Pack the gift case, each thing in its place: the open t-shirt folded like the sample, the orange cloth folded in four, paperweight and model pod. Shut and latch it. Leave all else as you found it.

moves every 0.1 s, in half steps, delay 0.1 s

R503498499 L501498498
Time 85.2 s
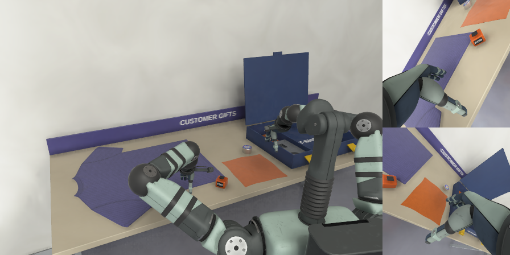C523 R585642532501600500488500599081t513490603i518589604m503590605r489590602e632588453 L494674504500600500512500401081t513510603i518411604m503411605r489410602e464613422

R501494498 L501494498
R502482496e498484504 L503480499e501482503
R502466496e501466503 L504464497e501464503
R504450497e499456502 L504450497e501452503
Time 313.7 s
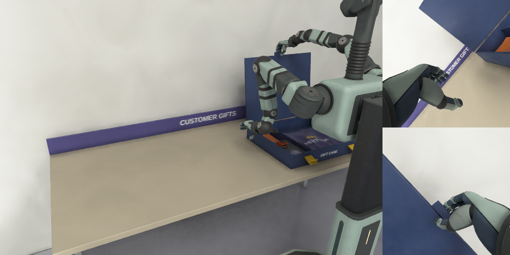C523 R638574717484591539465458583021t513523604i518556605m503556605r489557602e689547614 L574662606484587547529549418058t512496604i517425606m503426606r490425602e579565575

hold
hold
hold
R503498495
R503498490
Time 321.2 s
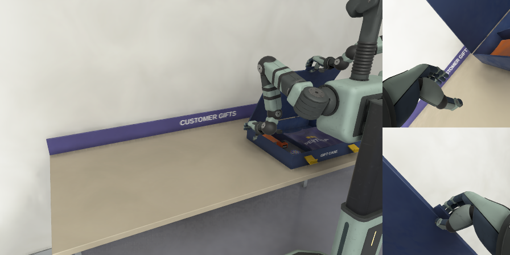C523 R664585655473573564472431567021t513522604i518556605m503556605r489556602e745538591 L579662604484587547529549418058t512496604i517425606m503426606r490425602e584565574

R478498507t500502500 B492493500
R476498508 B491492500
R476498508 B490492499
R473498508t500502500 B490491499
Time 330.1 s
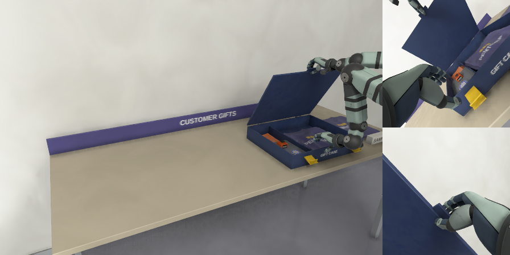C523 R665587652473572564472430566022t513522605i518556605m503556605r489556602e744558566 L659663568484586548527551418050t512492604i517428606m503429606r490429602e660567537

R523528451507500504500 L505510498507500504500t500499500i500500499m500501500
R522530453505500503500 L505510498507498504500t501492499i500505499m500503499
R524530454505500503500 L505510498508498502500t500499500i500501500m500501500
R521532455505500503500t500503499 L504512497506498501500t500496500i500503500m500502499
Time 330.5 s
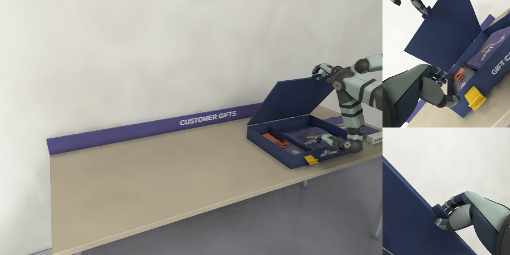C523 R670593642471568568473426562022t513522605i518556605m503556605r489556602e749552567 L659665569482583553527556422043t513488604i517432605m503433606r490434602e652574535

R521532455505502503500 L505512498505500503500t500502500i500501500
R520534457505502503500 L504512500507498504500i500501500
R522536457505500503500 L504512500508498502500t500502500
R520538458505500503500 L503512499508498502500
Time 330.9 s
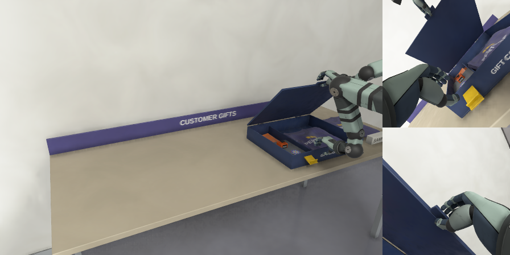C523 R674600633470564571475423559022t513522604i518556605m503556605r489556602e750552567 L659668569479580556527560425039t513486604i517435605m503435605r490434602e650580534

R519538460505500503500t500503500 L503512499507498504500
R518540462505500503500r500501500 L503514499505498503500
R518540462 L503514499505498503500
R518542462504502502500t500504499 L504512500508498502500
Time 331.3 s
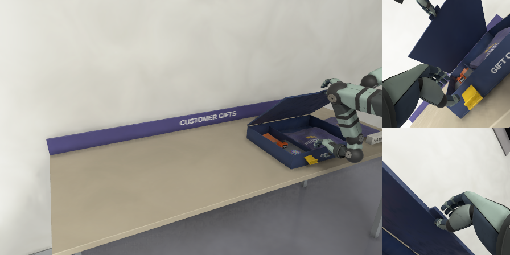C523 R677608626469561573477421556022t512522605i518556605m503556605r489556602e749556569 L659671569477577560527564428040t513487604i517435605m503435605r490434602e649586534

R518542462505502503500 L504512500508498502500
R515544463506500501500e492570520 L503512499507500504500
R515546463506498501500t500504499e511592535 L503514499505500503500
R517546464505500503500e544620546 L504514500505498503500
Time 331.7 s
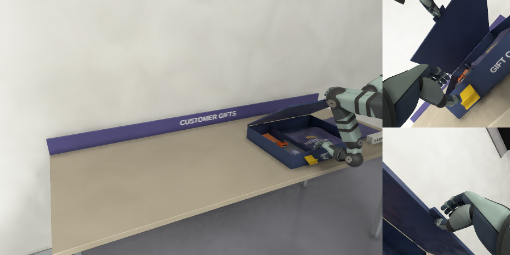C523 R680617618468558575477419553022t512522605i518556605m503556605r489557602e748568573 L659674569475573563527568432040t513487604i517435605m503435605r490434602e649591534

R519546467505502503500t501504499e549616537 L504514500508498502500
R522546471505502503500e534586518 L504514500508498502500
R517546468505500503500t500504499e516554504 L503514499507498504500
R513548466505500503500e507538499 L501514498507498504500
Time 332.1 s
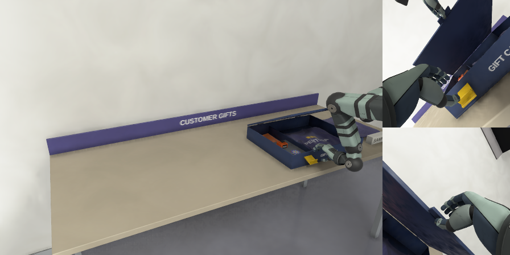C523 R683628612468555577479417551021t513522604i518556605m503556605r489557602e756591581 L660677570473570566527572435040t513487604i517435605m503435605r490434602e651597534

R512550468505500503500e500528496 L501516498507498504500
R512550472505500503500e492520494 L502516501506500501500
R512550477e488516494 L502514501506500501500
R510554481502500501500t500504500 L502516501507500504500
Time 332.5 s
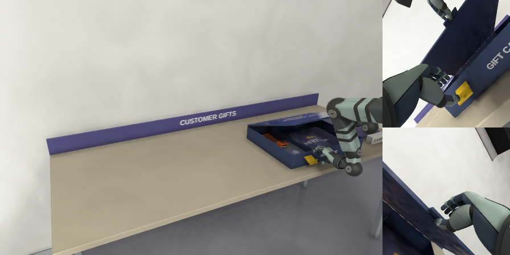C523 R685638607467552579480414548021t513522604i518556605m503556605r489557602e757599580 L659680570471566569526575439040t513487604i517435605m503435605r490434602e652602534

R509554482502500501500 L501516503507500504500
R507554481502500501500 L501516503507500504500
R508554484504500502500t500505499 L501516503505500503500
R507556486 L501518503505500503500
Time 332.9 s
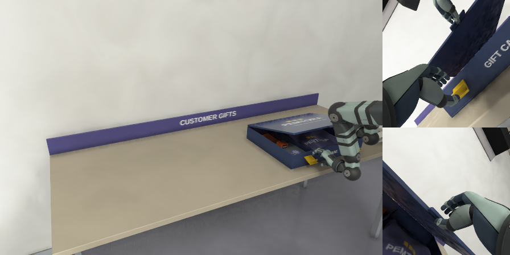C523 R687650603466550580481414547022t513522605i518556605m503556605r489557602e754604577 L659684571469562573524579443040t513487604i517435605m503435605r490434602e654607534

R506552489503500499500 L500518504508500502500
R505544491 L499516502
R504532493502500501500 L501510503504500502500
R505516496
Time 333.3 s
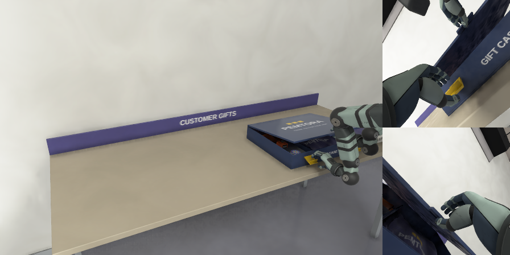C523 R687661601466549581481413545021t512523605i518556605m503556605r489557602e750610573 L659688572469558575523581447040t513487604i517435605m503435605r490434602e657612534

Rt500503499
L501498498
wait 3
L504498497
L505498498
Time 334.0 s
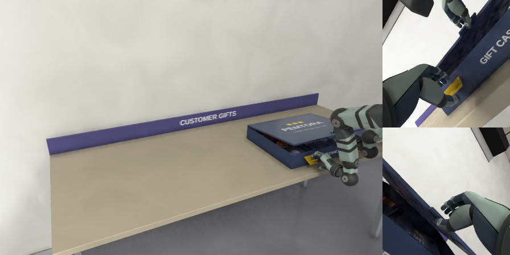C523 R688664601466548581481412545021t512522604i518556605m503556605r489557602e749611572 L659688572468557575522582447040t513487604i517435605m503435605r490434602e658613534

hold
hold
hold
R501500498
R501504498
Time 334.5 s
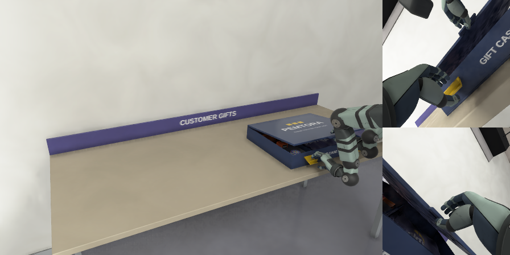C523 R688664601466548581481412545021t513522604i518556605m503556605r489557602e749611572 L659688572468557575522582447040t513487604i517435605m503435605r490434602e658613534

R503508499
R503510499t501504499
R503510499
R501508498
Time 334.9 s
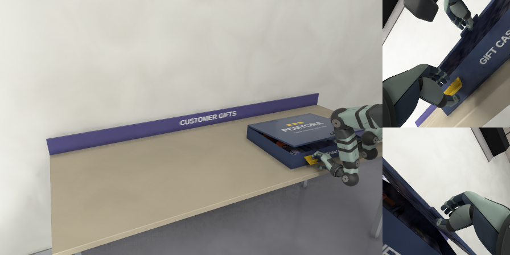C523 R688666601466548581481412545021t513522604i518556605m503556605r489557602e748612571 L659688572468557575522582447040t513487604i517435605m503435605r490434602e658613534

R501508498
R500508500
R502510501
R503510499
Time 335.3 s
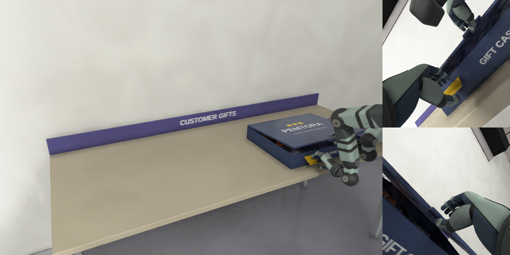C523 R687668601466548581482412545021t513522604i518556605m503556605r489557602e747613570 L659688572468557575522582447040t513487604i517435605m503435605r490434602e658613534

R501510498
R501510498
R503510499
R503508499
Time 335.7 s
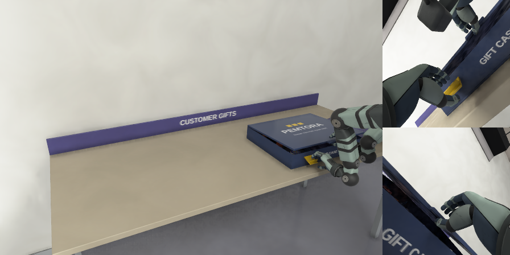C523 R687671601466548581482412545021t513522604i518556605m503556605r489557602e746614568 L659688572468557575522582447040t513487604i517435605m503435605r490434602e658613534

R501508498t500504500
R501508498
R503510499
R503510499t500505499
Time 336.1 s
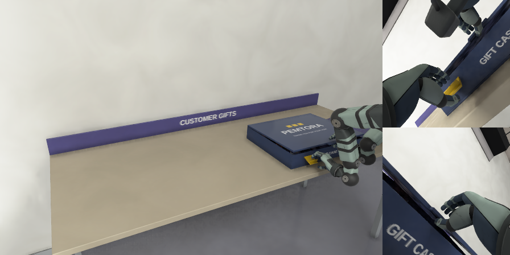C523 R687673601466548581482412544022t513522605i518556605m503556605r489557602e745615567 L659688572468557575522582447040t513487604i517435605m503435605r490434602e658613534

R503510499
R503508499
R502506496
R501506498
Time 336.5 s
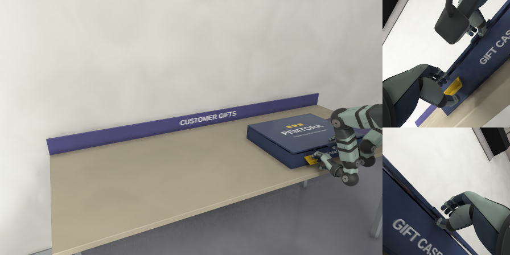C523 R687676601466548581482412545021t513523605i518556605m503556605r489557602e744617566 L659688572468557575522582447040t513487604i517435605m503435605r490434602e658613534

R503506499t500503499
R504506497t500503499
R504506497
R503506499
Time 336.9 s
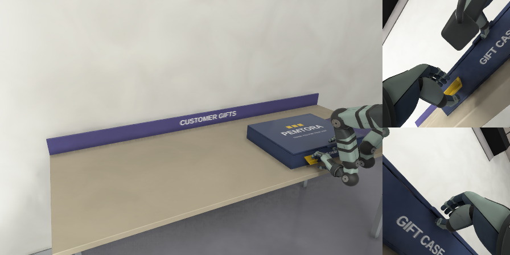C523 R687677601466548581482412545021t513523604i518556605m503556605r489557602e743618564 L659688572468557575522582447040t513487604i517435605m503435605r490434602e658613534

R501506498
R502506496t500502500
R504506497t500499500
R503506499t500497501
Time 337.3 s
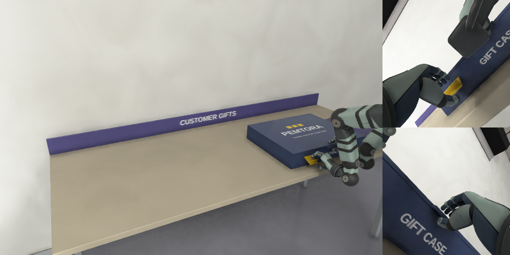C523 R687679601466548581482412545018t513526604i518556605m503556605r489557602e742619563 L659688572468557575522582447040t513487604i517435605m503435605r490434602e658613534

R503506499
R504506497
R504506497
hold
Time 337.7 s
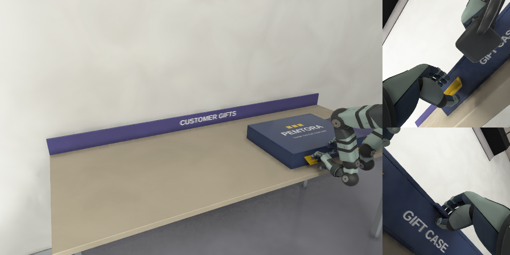C523 R687680601466548581482412544022t512523605i518557605m503557605r489557602e742620562 L659688572468557575522582447040t513487604i517435605m503435605r490434602e658613534

Rm500499500
Rm500498500
Ri500498500
hold
R503504499m501497499
Ri500497499
R501504498
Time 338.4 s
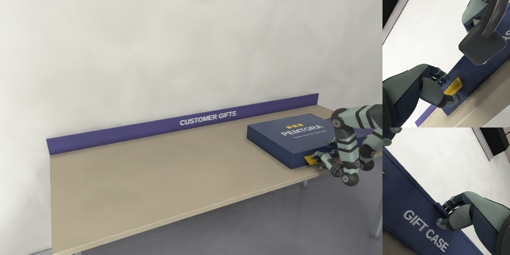C523 R687681601466548581482412544023t512523605i518557606m504558606r489557602e742620562 L659688572468557575522582447040t513487604i517435605m503435605r490434602e658613534

Rm500496499
R501506498
Ri499496500
Rm500495499
R503504499r501499500
Ri500495499
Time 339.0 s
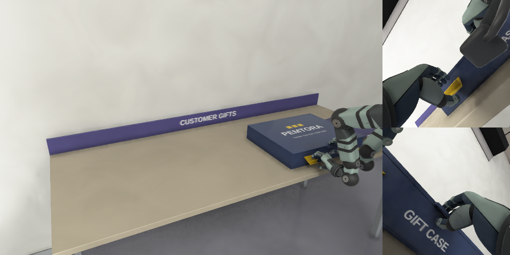C523 R687681601466547581482412544023t512523605i517557606m504558606r489557602e742620561 L659688572468557575522582447040t513487604i517435605m503435605r490434602e658613534

Rm500494499
Rm500494498
Ri500495498m500494498 L499500502500506500500
L495500506500512500500
Rm500494498 L490500511500520500500
Rm500493498 L488500514500526500500
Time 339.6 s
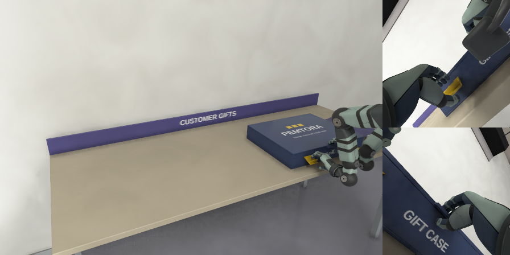C523 R687681601466547581482412544022t512523605i518556605m503557605r490557602e742620562 L659688573471557577520582446040t513487604i517435605m503435605r490434602e659612535

L488500519500526500500
L489498521500524500500
L489496521500518500500
L492492520500514500500
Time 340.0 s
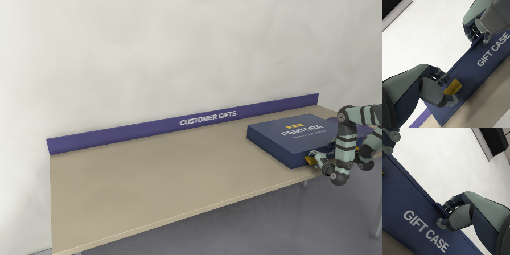C523 R687681601466547581482412544022t512523605i518556605m503557605r490557602e742620562 L656689576486557581510582443040t513487604i517435605m503435605r490434602e667612538

Rm500493498 L497482510497510501500
Ri500495500 L502472501493508501500
Rm500492498 L503468499491504500500
L502470501491502500500t500499500
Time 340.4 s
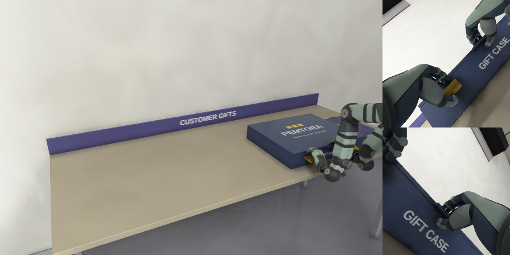C523 R687680601466547581482412544022t512523605i518556605m503557605r490557602e742620562 L655686579493559580505580441040t513488604i517435605m503435605r490434602e671608540

L500470504491500500500
L498470508491500500500
L496472512491500500500
L497474514491500500500
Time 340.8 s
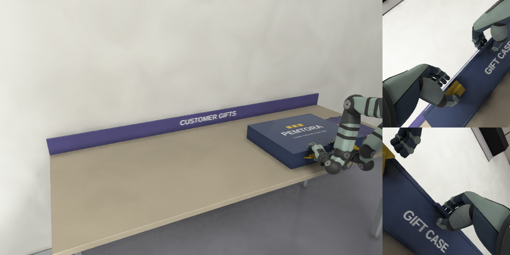C523 R687680601466547581482412544021t512523605i518556606m503557606r490557602e742620562 L655680580494565576505576436040t513488604i517435605m503435605r490434602e674600543

Ri500495498m500492497 L496476516491500500500
L496478516491500500500t499499501m500499501
L494482515493500501500
Ri499496499 L496488512t499498500
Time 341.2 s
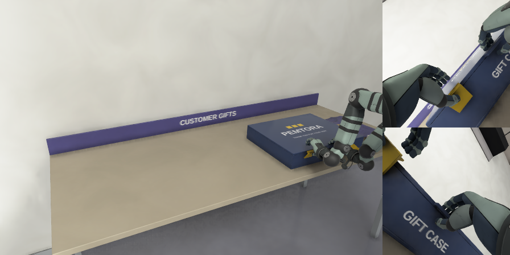C523 R687680601466547581482412544021t512523605i518556605m503556605r490557602e742620562 L654675583495570572505572431040t513488604i517435605m503435605r490434602e680594545

L499494506
Lt500499500
Ri500496499 Lt500501500
R504506497m501492497
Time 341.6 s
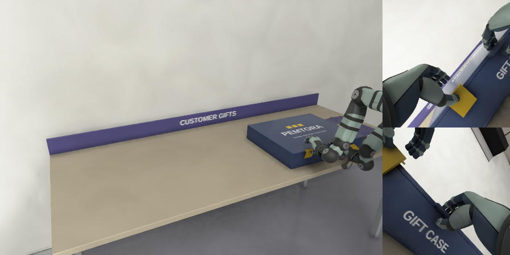C523 R687680601466547581482412544021t512523605i517556605m503556605r490557602e742620562 L653674585495571571505571430039t512486605i517435605m503434605r490434602e682593545

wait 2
L503500499498500499500
hold
L503500499
hold
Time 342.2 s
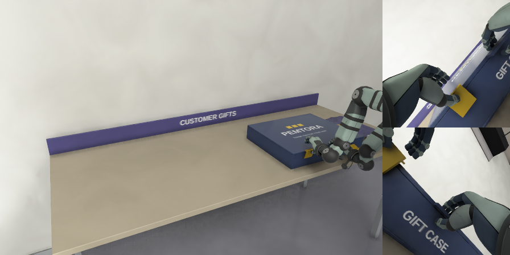C523 R687680601466547581482412544021t512523605i517556605m504556605r490557602e742620562 L654674585495571570505570429041t512487605i517435605m503434606r490434602e682593545

Ri500497500
hold
L500498500
Ri500497499 L498496504
L498494508
L498494508
L498496508
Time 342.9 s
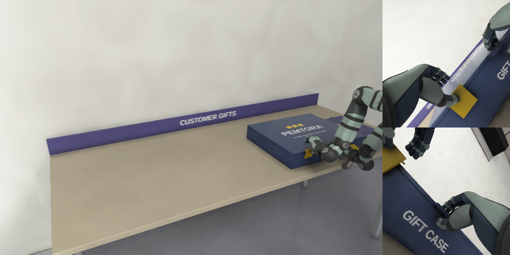C523 R687680601466547581482412544021t512523605i518556605m504556605r490557602e742620562 L653673585495571570505570429041t512487605i517435605m503434606r490434602e683593545

L498496508
L499498506
L500498504
L498498504
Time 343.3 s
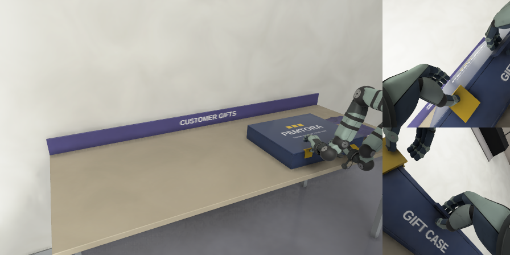C523 R687680601466547581482412544021t512523605i518556605m504556605r490557602e742620562 L652673587495571570505570429041t512487605i517435605m503434606r490434602e684593545

L498498504
L500498504t500499500
Rm500492498 L500500504
L499500506t500498499
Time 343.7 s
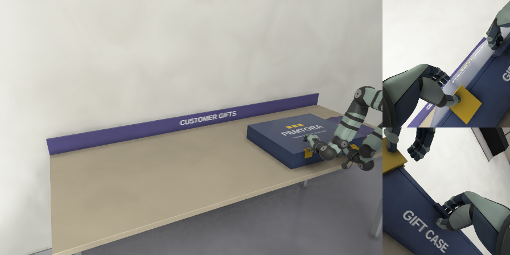C523 R687680601466547581482412544021t512523605i518556605m504556605r490557602e742620562 L652673588495571570505570429042t513489605i517435605m503434606r490434602e685593545

L499500506t500497499
Lt499496499
Rm500492497 Lt499495500
L498500504t499494500
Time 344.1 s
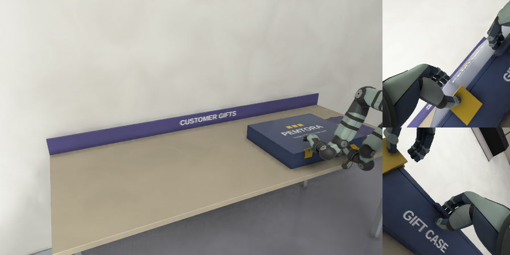C523 R687680601466547581482412544021t512523605i518556605m503556606r490557602e742620562 L652672588495572570505570429044t514490604i517435605m503434606r490434602e685593545

Lt499493500
Lt499492500
R506504492496498498500t500497500i500501500m500495497r500503500 L504500502t498492500
R514502482495498497500t500493500i499506500m500500498r500507500 L509500500t498491500
R526498475492496498500t500491500i499510500m500503498r500509500 L513498500
R537496472490494497500i499510500m500505499 L519498503t499492500
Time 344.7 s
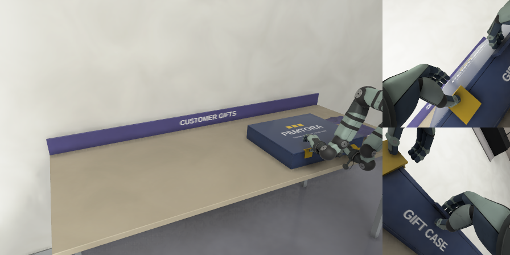C523 R688681600466549580481413545025t512520605i518558605m503557605r490559602e743620563 L652673588495572569506570428042t512488604i517435605m503434606r490434602e685593545

R544496476493494496500i500505500m500506499 L522498505t501493500
R550500481495494497500i501501500m500506501 L524498506
R557506489496494498500 L523500508
R562510494496492498500 L522502509t502496499
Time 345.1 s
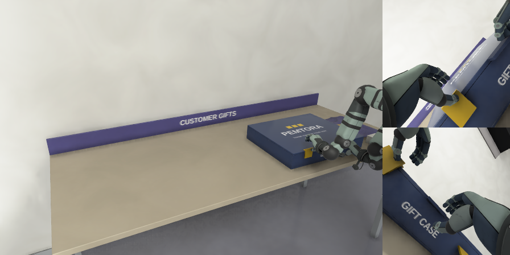C523 R697681595464554576476416549039t512514605i517567605m503563604r490566602e750618569 L656673589495571570505570429038t511485605i517435605m503434606r490434602e685591545

R564512499496492498500m500501501 L522504509t503497499
R563512506496494498500 L524504510
R562512512496494498500 L522506509t502499500
R558512514496494498500 L520506506t500503500
